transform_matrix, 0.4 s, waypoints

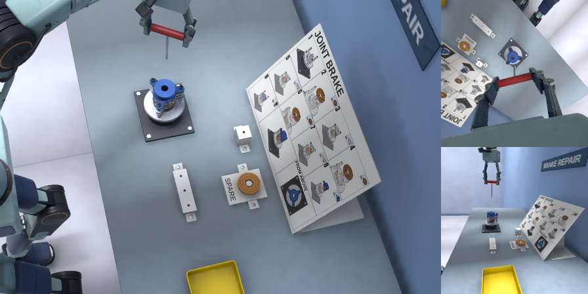R 493 193 1156, 1 0 -100, -84 53 -1, 78. Base. Camera 278 -641 2384, 19 39 -90, 96 -25 9
matrix: -0.535 -0.845 0.012 0.493 -0.845 0.535 0.003 0.193 -0.009 -0.009 -1.000 1.156; gripper: 0.078
base: 0.000 0.000 0.000

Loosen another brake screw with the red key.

matrix: -0.999 -0.049 0.009 0.472 -0.049 0.999 0.004 0.205 -0.009 0.003 -1.000 1.157; gripper: 0.068
